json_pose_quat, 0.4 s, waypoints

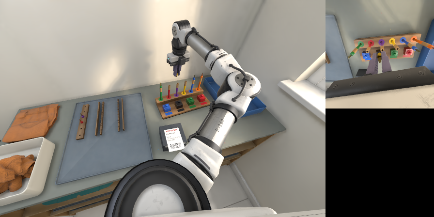R 840 -130 1035, 0 0 -100, 39 -92 0, 11. Base. Camera 246 -6 1464, 62 -5 -78, -7 -100 0
{"arm": {"position": [0.840, -0.130, 1.035], "rotation": [0.001, 0.979, 0.202, -0.001], "gripper": 0.011}, "base": [0.000, 0.000, 0.000]}

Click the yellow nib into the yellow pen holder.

{"arm": {"position": [0.847, -0.192, 1.011], "rotation": [0.003, 0.991, 0.135, -0.002], "gripper": 0.000}}
